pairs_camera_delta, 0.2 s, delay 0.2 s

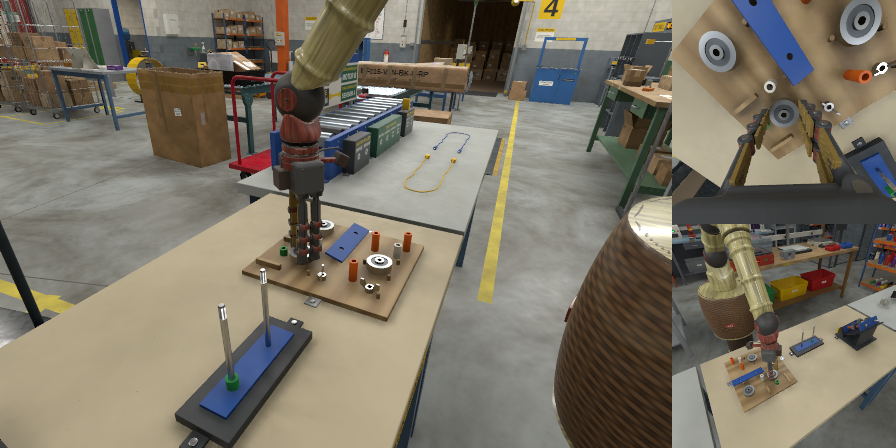R -67 41 714, -3 89 46, 49 41 -77, 47. Base. Camera 396, 3 -89 -45

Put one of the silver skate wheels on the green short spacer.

position x=+1 y=-50 z=-30 rotation rx=-0.1 ry=-0.7 rz=+0.2 grip=-8 | base forward=+0 left=+0 turn_left=+0.0
